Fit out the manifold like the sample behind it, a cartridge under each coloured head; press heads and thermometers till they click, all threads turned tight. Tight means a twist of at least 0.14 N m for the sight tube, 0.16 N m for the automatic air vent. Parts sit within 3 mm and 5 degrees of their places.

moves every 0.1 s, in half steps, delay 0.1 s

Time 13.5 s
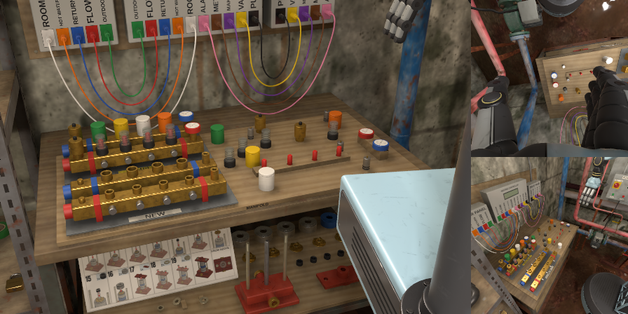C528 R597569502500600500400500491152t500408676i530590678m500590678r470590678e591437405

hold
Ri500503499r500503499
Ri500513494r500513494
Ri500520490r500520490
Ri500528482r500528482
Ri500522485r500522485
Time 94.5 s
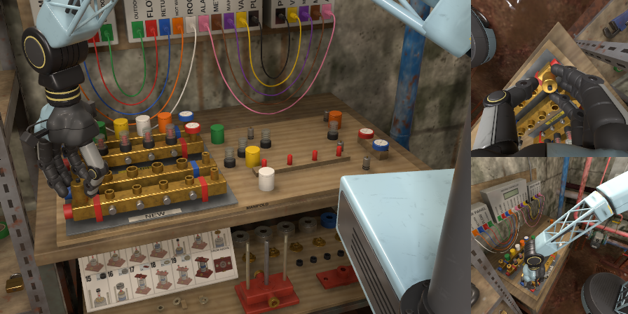C528 R417633466496600503411495545041t500467675i530511678m500531678r470510678e495491413

R500500500498406499500
R501498503498406499500
R502498501498406499500
R502500501498406499500
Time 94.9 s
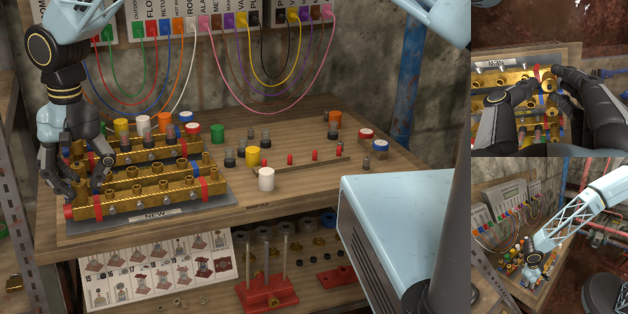C528 R417633466496600499403496475041t500467675i530511678m500531678r470510678e501493424

R502502501500406500500e518516535
R502500501500406500500
R500500500498404499500
R499500502498406499500
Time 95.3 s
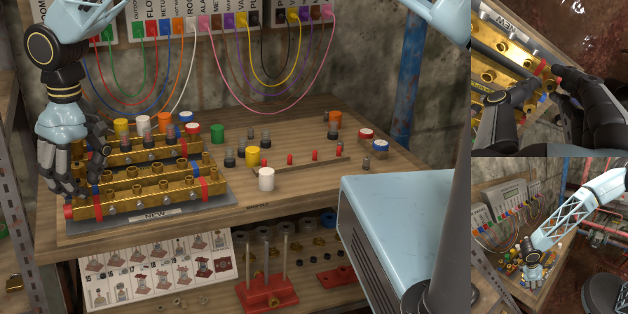C528 R417633466497600496437496423041t500467675i530511678m500531678r470510678e506496432

R499500502498406499500
R501498498498406499500
R502500501500406500500
R499500502500410500500
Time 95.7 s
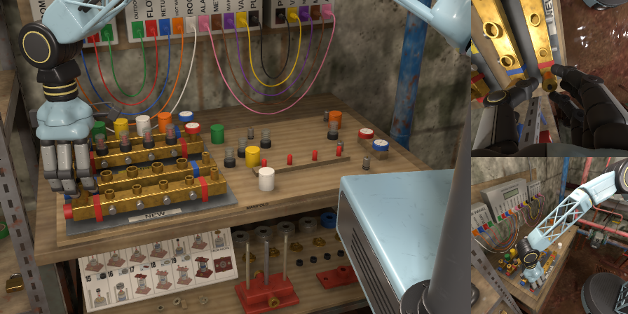C528 R417633466502600495513494401041t500467675i530511678m500531678r470510678e509501439

R498500499498424499500
R500502500500444500500
R502500501500470500500
hold
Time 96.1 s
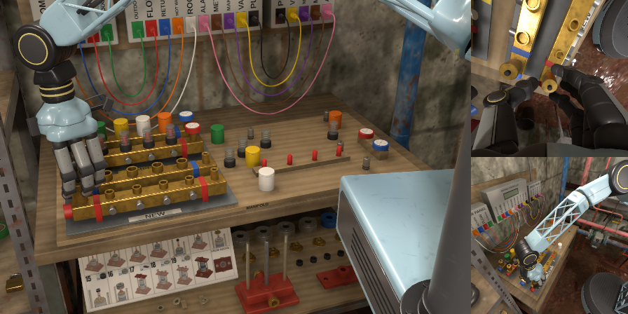C528 R417633466504600496565494424041t500467675i530511678m500531678r470510678e511505443

hold
hold
hold
Rt500509501m500494502
Rm500487496
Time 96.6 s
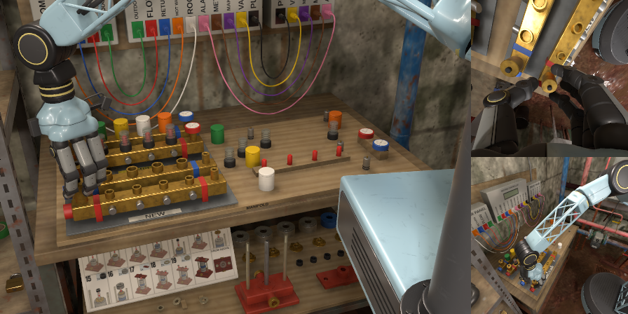C528 R417633466505600496568494427041t500467675i530511678m500531678r470510678e511505444

Rt500507500m500487496
Rm500487496
Rt500505499m500487495
Rt500507499
Rt500509498
Rt500510497
Rt500512496
Rt500512496
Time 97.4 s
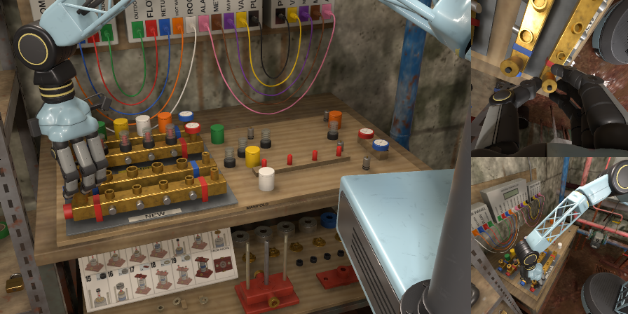C528 R417633466504600496568494426026t500474676i530511678m500523676r470510678e511505444

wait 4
R501498498
hold
hold
R501498498500522500500
R501498498500548500500
R501498496499570502500
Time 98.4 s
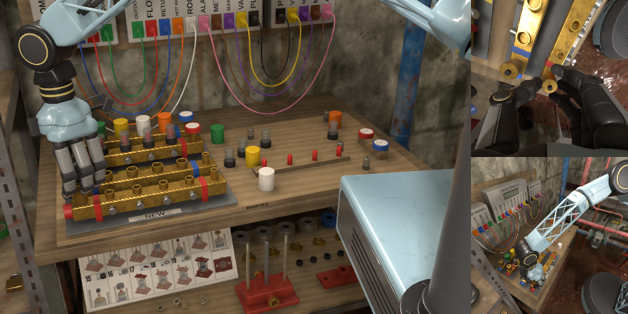C528 R417633466504600496558494419025t500475676i530511678m500523676r470510678e511505443

R501498496499586502500e488476476
R501498498500592500500
R499498497500592500500
R499498497500592500500t500501499
